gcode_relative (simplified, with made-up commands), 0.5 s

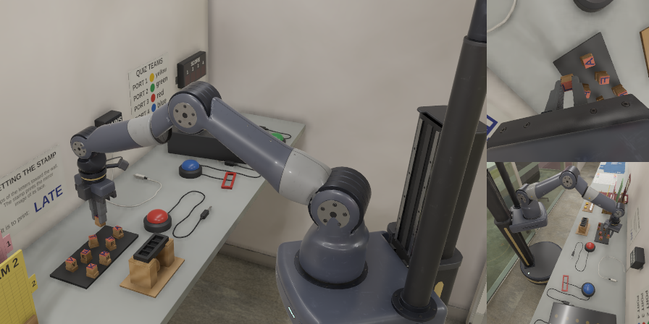R 580 -366 65, -1 0 -100, -65 76 1, 18. Base. Camera 466 809 853, -21 -85 -48, -98 22 3

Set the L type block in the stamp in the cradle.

G91 G1 X-30.0 Y31.5 Z51.7 A-0.2 B-0.2 C-45.2 S0.0
